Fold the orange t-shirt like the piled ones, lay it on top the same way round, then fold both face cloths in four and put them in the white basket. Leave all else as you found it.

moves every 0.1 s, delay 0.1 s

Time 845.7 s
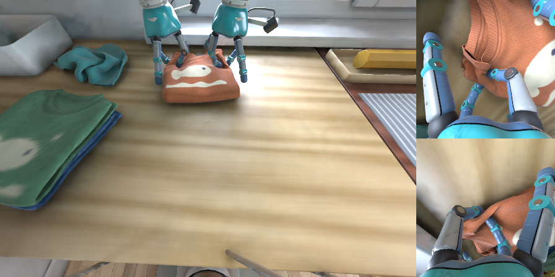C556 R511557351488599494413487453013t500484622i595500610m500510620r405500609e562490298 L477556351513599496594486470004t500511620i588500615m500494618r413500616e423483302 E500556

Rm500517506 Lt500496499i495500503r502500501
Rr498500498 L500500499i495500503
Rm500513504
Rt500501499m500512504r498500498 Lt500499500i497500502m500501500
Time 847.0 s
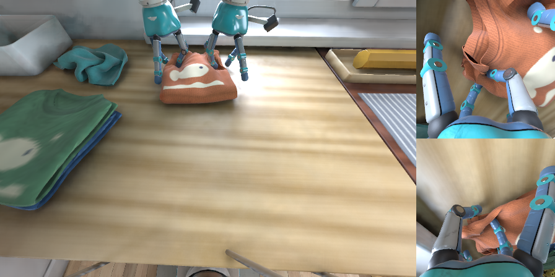C556 R511556351488599494413486453024t500482623i596500608m500520624r408500612e562489299 L477556351513599496594486470009t500511621i589500614m500489622r410500614e423483302 E500556

Rm500506502r498500498 L501501499t500494497i496500502m500512494r502500501
Rm500505502 Li494500504m500509495r504500503
Lt500489494i495500503m500516490
Lt500485491i495500503m500522484
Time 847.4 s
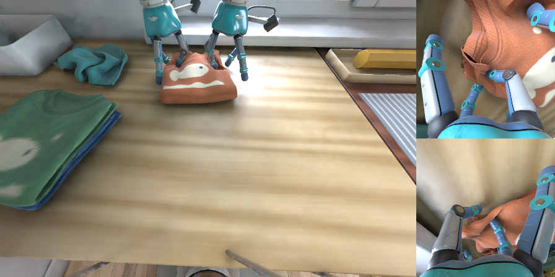C556 R511556351488599494413486453024t500482623i596500608m500520624r410500614e562489299 L478556351513599496594486470003t500509621i585500617m500493620r414500617e423483302 E500556

Rm500505502r496500497 Lt500484489i494500503m500523482r501500500
Rm500504502 L501501500t500484489i495500503
Li495500503m500523482
Rm500504502r497500497 Li496500502
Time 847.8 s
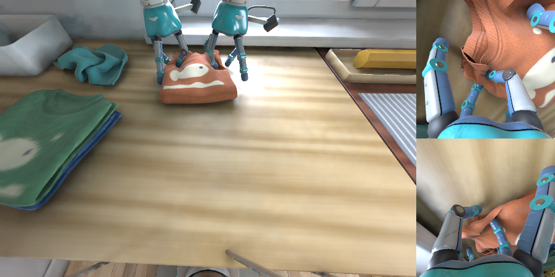C556 R511556351488599494413486453024t500482623i596500608m500520624r407500612e562489299 L478556351513599496594486470002t500509620i579500620m500494620r418500619e423483302 E500556

Rm500504502r497500497
Rr497500497 L501500499
Rm500503502
hold
L501501500
hold
Rm500503501
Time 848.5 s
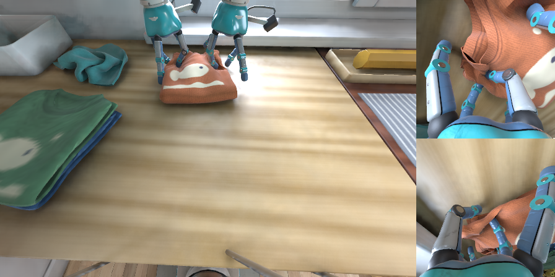C556 R510556351488599494413486453023t500482623i596500608m500519624r407500611e562489299 L478556351513599496594486470002t500509620i576500622m500494620r419500620e423483302 E500556

hold
Rt500499500
R500501499
R501500499500500500500m500504502
R501498499500499501500
R500496499499499501500t500499500m500505501
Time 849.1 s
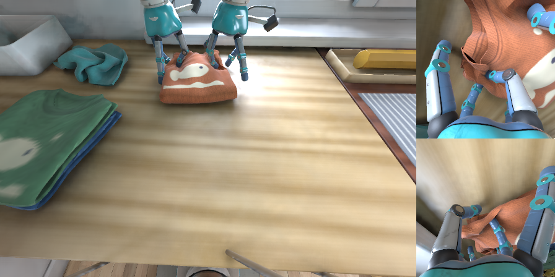C556 R511556351487599494413486453024t500481623i596500608m500519623r407500611e562489298 L478556351513599496594486470002t500509620i576500622m500494620r419500620e423483302 E500556

R499495498499499501500t500498500m500505501 L501500499
R498493499499499501500t500499500
R500493499499498502500t500498500m500504500
R499494499499498502500m500500499
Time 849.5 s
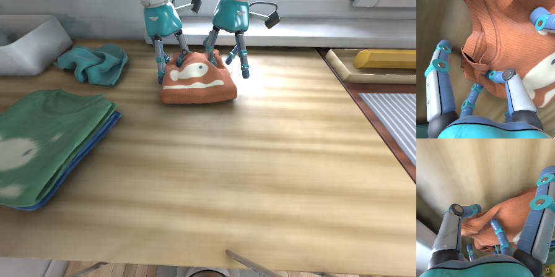C556 R510554350486599492414484451030t500480623i596500608m500523624r407500611e563489299 L478556351513599496594486470002t500509620i576500622m500494620r419500620e423483302 E500556

R499496499499499501500t500494500m500502499
R498497498t500497500m500499499
R497497498t500494500m500505499
R497498498m500504500
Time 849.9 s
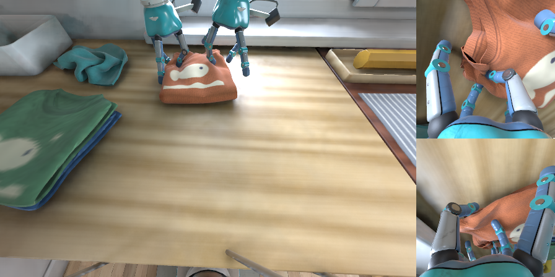C556 R510553350484598491415482450035t500475623i596500608m500524623r407500611e563488299 L478556351513599496594486470002t500509620i576500622m500494620r419500620e423483302 E500556

hold
hold
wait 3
R500500499
R500501499
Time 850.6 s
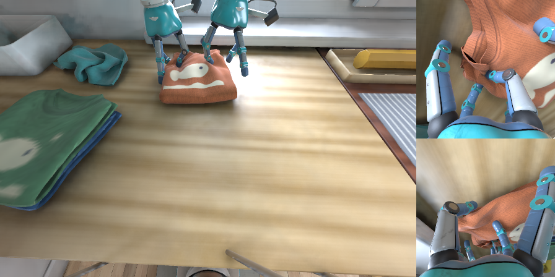C556 R509553349484598491415482450042t500472623i596500608m500528623r407500611e562488299 L478556351513599496594486470002t500509620i576500622m500494620r419500620e423483302 E500556

R500502499500500501500
R500502500
R500503500
R500503500
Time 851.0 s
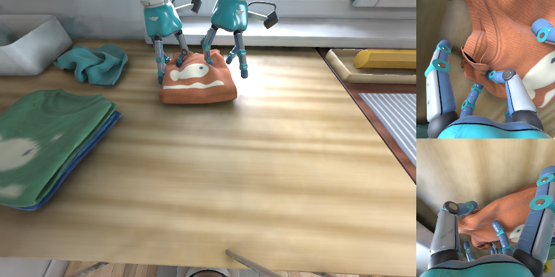C556 R509554349483598491415481450043t500472623i596500608m500528623r407500611e562489299 L478556351513599496594486470002t500509620i576500622m500494620r419500620e423483302 E500556

R500502500
R500501499
R500500499m500501500
hold
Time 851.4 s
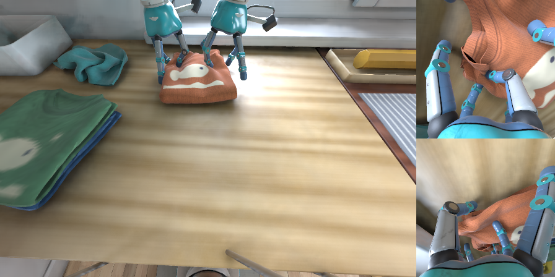C556 R509555350483598491415481450043t500472623i596500608m500528623r407500611e561490298 L478556351513599496594486470002t500509620i576500622m500494620r419500620e423483302 E500556

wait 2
R500500499
R500501499
R500502499
hold
